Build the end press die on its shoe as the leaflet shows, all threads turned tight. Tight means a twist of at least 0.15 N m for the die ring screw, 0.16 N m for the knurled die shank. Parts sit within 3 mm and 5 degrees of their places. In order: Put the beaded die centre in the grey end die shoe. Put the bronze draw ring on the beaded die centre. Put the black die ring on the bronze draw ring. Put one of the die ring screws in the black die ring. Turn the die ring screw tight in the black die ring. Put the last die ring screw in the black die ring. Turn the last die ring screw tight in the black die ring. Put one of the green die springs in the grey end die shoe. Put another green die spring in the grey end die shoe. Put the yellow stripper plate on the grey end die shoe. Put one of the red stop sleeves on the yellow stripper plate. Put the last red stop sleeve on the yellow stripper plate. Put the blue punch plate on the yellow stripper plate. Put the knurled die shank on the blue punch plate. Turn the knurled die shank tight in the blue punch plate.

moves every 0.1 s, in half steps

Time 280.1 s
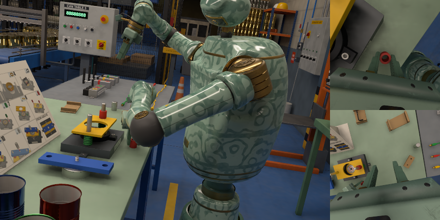C515 R457546614466594505513500599042e509520671 L483615551492595530597500525027e496571463

L500500500500500500490
L500500500500500500490
L500498500
L500482500
L498462499500498500500
L492444493500488500500
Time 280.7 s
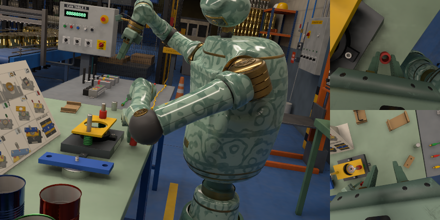C515 R457546614466594505513500599042e509520671 L483612551492595530597500526027e495569463

L480434486500476500500
L467432478498468499500e479446488
L457432470498466499500e482442483
L449434465500464500500
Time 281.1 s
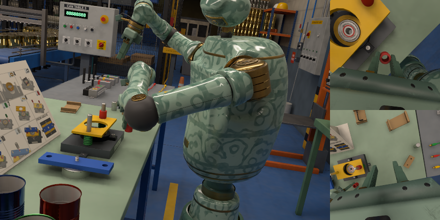C515 R457546614466594505513500599042e509520671 L477597546486595528589500546027e491559460

L444440462500464500500
L442442461500464500500
L442444461498464499500
L441446458498464499500
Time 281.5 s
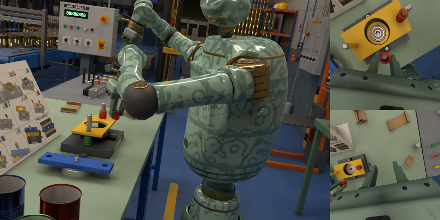C515 R457546614466594505513500599042e509520671 L464584538480595523573499568027e490550457

L439450457500464500500
L439456457499466502500
L439462457499468502500
L449480465499472502500
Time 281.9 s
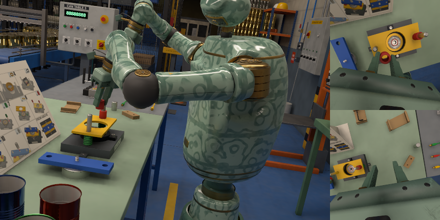C515 R457546614466594505513500599042e509520671 L451575529474595517554499584027e489543454

L461502472500478500500
L478518482500486500500
L491524492
L498518499
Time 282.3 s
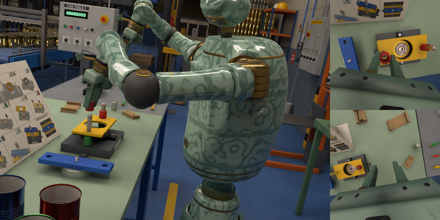C515 R457546614466594505513500599042e509520671 L445578525473595514544499590027e490544453

hold
hold
hold
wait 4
L504504500499500502500
